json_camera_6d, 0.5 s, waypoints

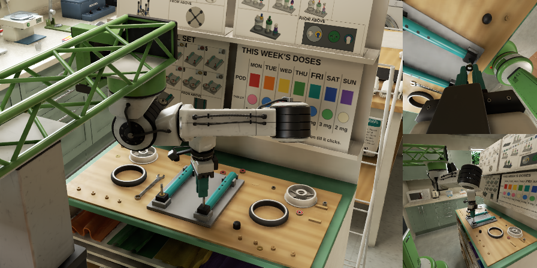R 2 175 1668, -1 88 47, 24 46 -86, 15. Base. Camera 1059, 1 -88 -47
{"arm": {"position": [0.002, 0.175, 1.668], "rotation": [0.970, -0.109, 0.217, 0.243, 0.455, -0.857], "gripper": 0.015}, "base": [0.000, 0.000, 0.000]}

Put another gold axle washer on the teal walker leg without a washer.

{"arm": {"position": [0.002, 0.183, 1.673], "rotation": [0.972, -0.105, 0.210, 0.235, 0.457, -0.858], "gripper": 0.000}, "base": [0.000, 0.000, 0.000]}
